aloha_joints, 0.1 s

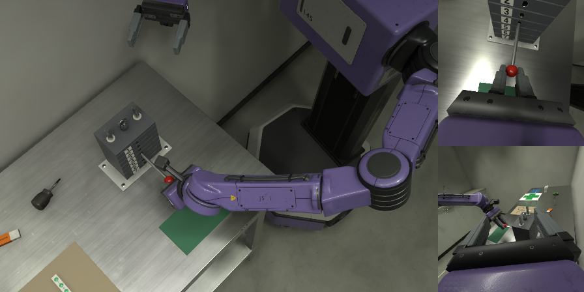R joints 167 9 -12 140 142 -80 44, 488 -173 292, 75 66 -7, 66 -75 -3, 94. L joints 97 30 68 75 -34 -56 142, 612 48 90, 10 -58 -81, -99 -16 0, 23. Torso joints 758. Camera 769 466 1188, -25 -35 -90, -81 59 -1
[1.698, 0.517, 1.182, 1.309, -0.602, -0.975, 2.472, 0.25, 2.922, 0.155, -0.216, 2.452, 2.476, -1.397, 0.761, 1.00, 0.758]

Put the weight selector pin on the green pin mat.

[1.700, 0.559, 1.185, 1.335, -0.605, -0.986, 2.466, 0.00, 2.920, 0.157, -0.217, 2.452, 2.476, -1.398, 0.760, 1.00, 0.758]
